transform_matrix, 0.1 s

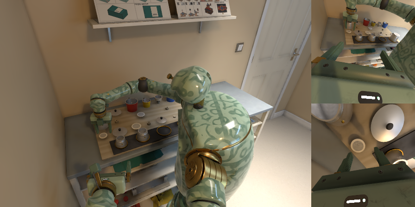R 585 -181 931, -1 0 -100, -99 -16 1, 64. L 401 181 1090, 16 -93 -32, -98 -17 2, 110. Base. Camera 202 594 1637, 8 -84 -53, -100 -10 0
right matrix: 0.164 -0.986 -0.014 0.585 -0.987 -0.164 0.005 -0.181 -0.007 0.013 -1.000 0.931; gripper: 0.064
left matrix: 0.076 -0.984 0.159 0.401 -0.309 -0.175 -0.935 0.181 0.948 0.021 -0.317 1.090; gripper: 0.110
base: 0.000 0.000 0.000

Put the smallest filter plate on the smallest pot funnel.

right matrix: 0.164 -0.986 -0.006 0.602 -0.986 -0.164 0.003 -0.189 -0.004 0.005 -1.000 0.912
left matrix: 0.075 -0.984 0.159 0.401 -0.308 -0.174 -0.935 0.181 0.949 0.021 -0.316 1.089
